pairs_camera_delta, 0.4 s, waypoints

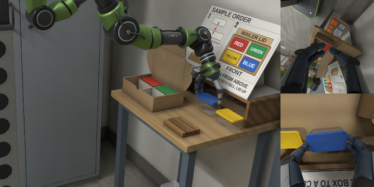R 274 12 1691, 4 90 44, -55 -35 76, 97, tips 0 -57 146, 12 56 147, -12 56 147. L -76 -290 1938, 13 99 0, 59 -8 81, 10, tips 0 14 145, 12 -13 146, -12 -13 146. Base. Camera 706, 7 -92 -38

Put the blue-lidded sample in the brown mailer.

R: position x=-6 y=-42 z=-62 rotation rx=+1.8 ry=+1.8 rz=-1.9 grip=-14 thumb thumb_x=+0 thumb_y=+11 thumb_z=+1 index index_x=+0 index_y=-10 index_z=+1 middle middle_x=+0 middle_y=-10 middle_z=+1 | L: position x=+0 y=+0 z=+0 thumb thumb_x=+0 thumb_y=+0 thumb_z=+0 index index_x=+0 index_y=+0 index_z=+0 middle middle_x=+0 middle_y=+0 middle_z=+0 | base forward=+0 left=+0 turn_left=+0.0
